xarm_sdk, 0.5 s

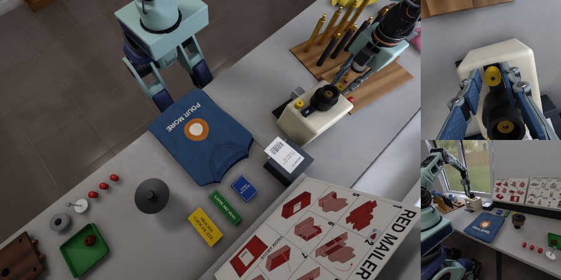R 629 263 194, 0 1 -100, 99 -14 0, 32. Base. Camera 651 -308 759, -29 22 -93, 68 73 -4
arm.set_servo_cartesian([629.2, 263.2, 193.9, 179.9, -0.4, 82.1])
arm.set_gripper_position(200)
base.move(0.0, 0.0, 0.0)

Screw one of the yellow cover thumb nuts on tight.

arm.set_servo_cartesian([629.3, 261.9, 194.2, 179.8, 0.2, 148.7])
